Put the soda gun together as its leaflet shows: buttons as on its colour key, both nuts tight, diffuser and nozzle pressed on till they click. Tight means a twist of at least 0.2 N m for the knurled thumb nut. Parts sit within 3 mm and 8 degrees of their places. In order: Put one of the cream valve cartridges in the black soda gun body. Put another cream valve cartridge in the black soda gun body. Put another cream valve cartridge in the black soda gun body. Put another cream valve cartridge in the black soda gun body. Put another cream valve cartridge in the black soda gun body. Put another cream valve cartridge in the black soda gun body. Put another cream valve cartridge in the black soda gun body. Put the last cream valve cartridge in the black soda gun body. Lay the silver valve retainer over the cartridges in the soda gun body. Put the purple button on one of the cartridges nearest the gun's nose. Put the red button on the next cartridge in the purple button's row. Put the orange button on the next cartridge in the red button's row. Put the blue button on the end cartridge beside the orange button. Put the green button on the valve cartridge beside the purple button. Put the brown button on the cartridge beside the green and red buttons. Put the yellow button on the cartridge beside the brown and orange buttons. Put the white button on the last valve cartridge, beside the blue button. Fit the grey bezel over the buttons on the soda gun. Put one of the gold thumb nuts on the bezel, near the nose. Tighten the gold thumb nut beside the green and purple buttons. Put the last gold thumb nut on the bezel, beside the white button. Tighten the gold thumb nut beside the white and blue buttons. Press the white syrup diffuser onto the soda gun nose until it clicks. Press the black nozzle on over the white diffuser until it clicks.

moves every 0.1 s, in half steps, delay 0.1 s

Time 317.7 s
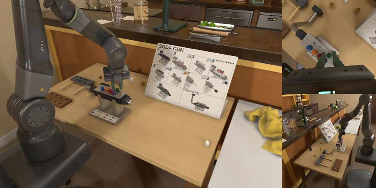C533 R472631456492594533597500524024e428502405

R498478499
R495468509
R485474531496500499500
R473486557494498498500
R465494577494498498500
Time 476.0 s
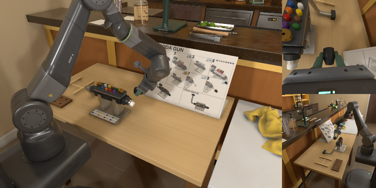C533 R498642464457577547546474585037e466522419

R526526401503500534500
R525524405501498534500
R521522412501498534500
R505512431501498534500
R487502452501498534500
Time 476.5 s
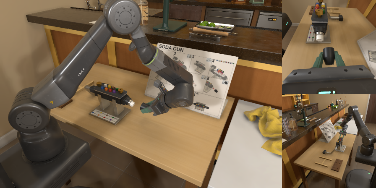C533 R505649438434558548552488585037e487536408

R466490482499496531500
R455482504499496525500
R458482515498498514500
R471486513500500506500
R486492506
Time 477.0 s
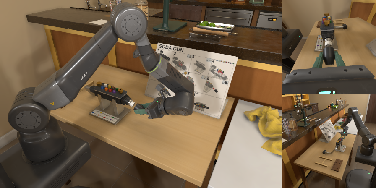C533 R496646436422543546551500586037e492542407

hold
hold
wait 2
R495500503
hold
hold
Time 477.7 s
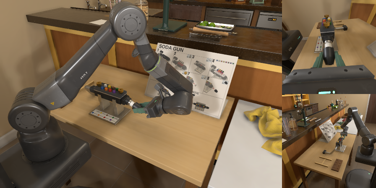C533 R495646437422542546551500586037e491541408

hold
R496498499
R493496502
R483492508
R476488512
R478490510
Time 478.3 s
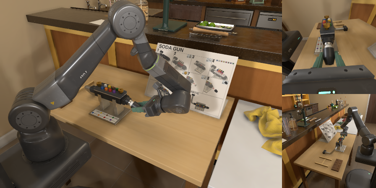C533 R493645438422542546551500586037e490540409

R485492508
R491496504
hold
hold
R491496504
R486494506
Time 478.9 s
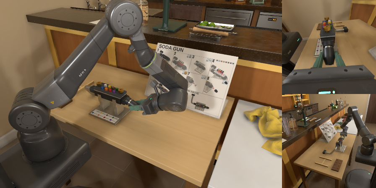C533 R491644440422542546551500586037e488538409

R483492508
R483492508
R483492510
R483492508
hold
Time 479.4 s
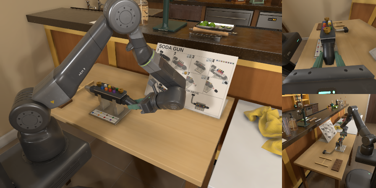C533 R489643441422543546551500586037e487536410

hold
R491496504
R496498501
R501500498
R503500497
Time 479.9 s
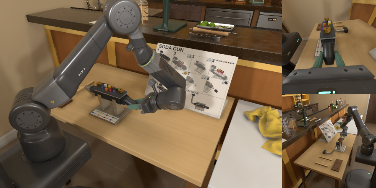C533 R489643441422543546551500586037e487537410

R503502497
hold
hold
R503500497499500498533
hold
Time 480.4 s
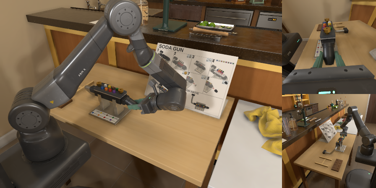C533 R489643441422541546551500586037e488538410

hold
hold
hold
hold
R503502497499500498500
R516510488498500493500
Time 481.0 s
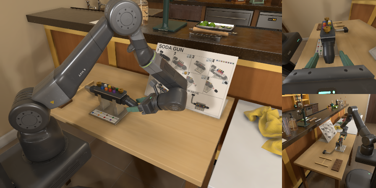C533 R490644440422542546551500586070e488538410

R531512480495500488500
R541512474490500485500
R541498474488500482500
R536474477488500478500
R528454481488500478500
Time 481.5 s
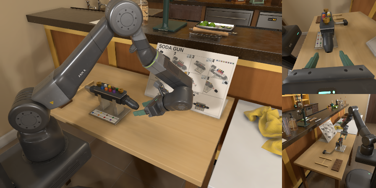C533 R499646435427553543551500586070e488537407

R521444485487500480500
R513448489490500483500
R508458494493500488500
R505474495494500492500
R502488499
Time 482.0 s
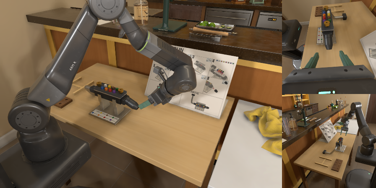C533 R505633431438569537551500586070e476525404

R498496499
hold
hold
hold
hold
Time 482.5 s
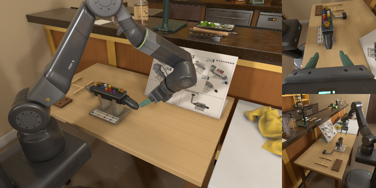C533 R505632431439571536551500586070e475524404

hold
hold
hold
hold
hold
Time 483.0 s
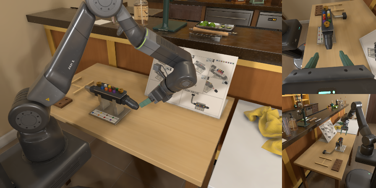C533 R505632431439571536551500586070e475524404

done
